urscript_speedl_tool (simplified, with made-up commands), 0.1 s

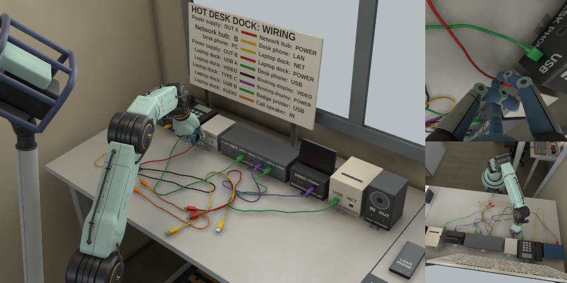R -142 1138 1590, 18 96 21, 63 -28 73, 17, tips 0 29 102, 8 5 147, -10 5 147. Base. Camera 1179, -4 58 81, 100 7 0

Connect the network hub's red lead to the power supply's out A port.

speedl(in_tool([-0.003, 0.012, -0.001, 0.00, 0.00, 0.00]), a=5)
rq_move(228)
set_thumb([0.000, 0.000, 0.000])
set_index([0.000, 0.000, 0.000])
set_middle([0.000, 0.000, 0.000])
set_base([0.000, 0.000, 0.00])
